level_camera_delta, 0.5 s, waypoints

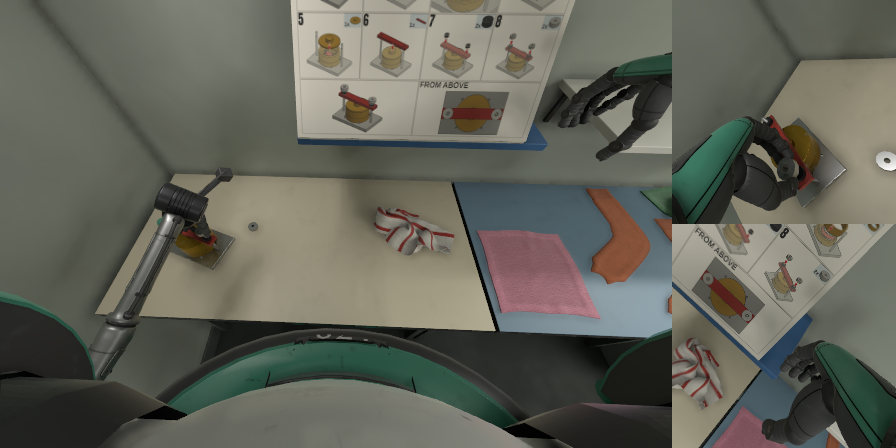R 394 237 325, -1 100 0, -14 0 99, 65, tips 15 7 124, 21 86 126, 4 86 125, -13 87 122, -28 89 109. L -346 521 329, 0 100 0, 85 0 -53, 22, tips 15 -28 124, 23 -64 125, 6 -66 125, -10 -42 56, -22 -41 51. Base. Head 2 55. Camera 1430, 0 83 55, 100 0 0

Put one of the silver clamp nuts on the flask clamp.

R500500500t500500500i500500500m500500500r500501500l500500500 L500514500500500500485t500488497i499506498m499506498r500500500l501501501 B500500500
